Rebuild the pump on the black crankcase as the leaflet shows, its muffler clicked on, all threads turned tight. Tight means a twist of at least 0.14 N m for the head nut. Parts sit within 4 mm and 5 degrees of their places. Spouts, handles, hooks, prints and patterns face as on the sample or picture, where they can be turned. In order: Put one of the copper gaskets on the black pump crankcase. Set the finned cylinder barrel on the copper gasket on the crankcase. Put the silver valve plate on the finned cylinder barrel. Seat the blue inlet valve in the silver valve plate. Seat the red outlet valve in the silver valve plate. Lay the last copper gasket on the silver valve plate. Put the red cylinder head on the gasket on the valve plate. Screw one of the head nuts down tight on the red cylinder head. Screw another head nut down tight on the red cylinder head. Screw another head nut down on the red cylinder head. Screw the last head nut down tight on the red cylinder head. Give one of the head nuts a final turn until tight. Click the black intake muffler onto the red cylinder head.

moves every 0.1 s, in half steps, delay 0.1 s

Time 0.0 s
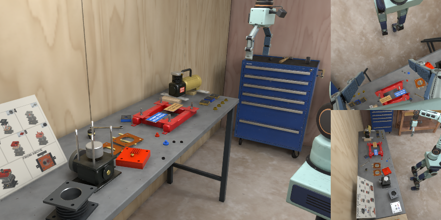C520 R591552533500600499433499425138e624491453

hold
B503502500
B509507500
B519514500
B528520500
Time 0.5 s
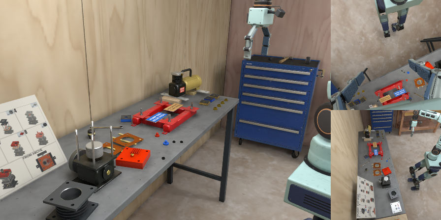C520 R589552534499600499433499425138e623491453

B536526500
B542530500
B545532499
B547534499
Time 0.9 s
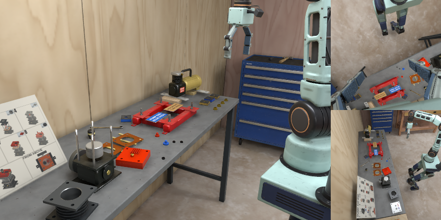C520 R569552536500600499433499425138e605491455

B547534500
B546533500
B542530500
B535526500
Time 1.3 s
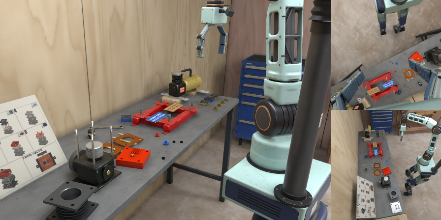C520 R544552538500600499433499425138e580491457

B528521500
B520514500
B511507500
hold
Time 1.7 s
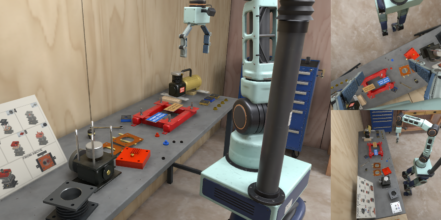C520 R530552540500600499433499425138e564491459

hold
hold
hold
hold
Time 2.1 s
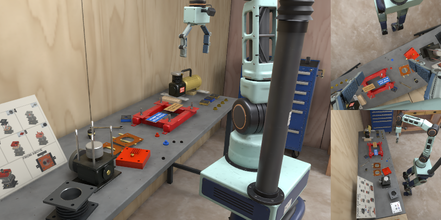C520 R530552540500600499433499425138e563491459

hold
R486516502500508500500
R468536507500518500500
R453554510500526500500
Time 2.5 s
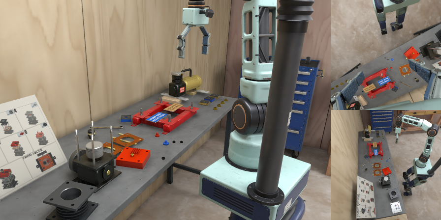C520 R528555540500600499430499428138e563491459

R443566514500532500497
R434576514500538500500
R433576515501538501497
R431578514501538501500
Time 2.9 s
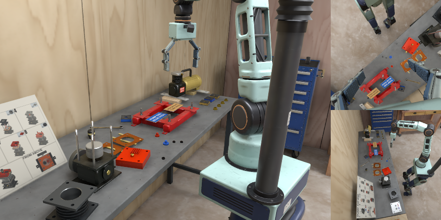C520 R515569543500600499415500448134e559492466

R433576515501538501500
R430578515501540501500
R433576515501538501500
R433576515501538501497
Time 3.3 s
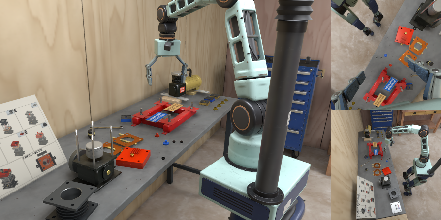C520 R501586546500600499403500475134e552496475

R433576515501538501500
R433576515501538501500
R433576515501538501500
R434576514501538501500
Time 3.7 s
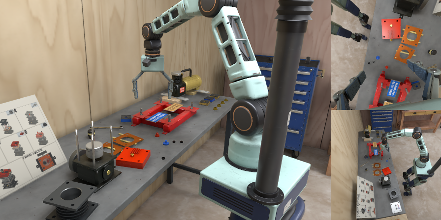C520 R486603549501600499400501503131e541503485

R433576515501538501497
R433574515501538501500
R433576515501538501500
R434576514503538503500
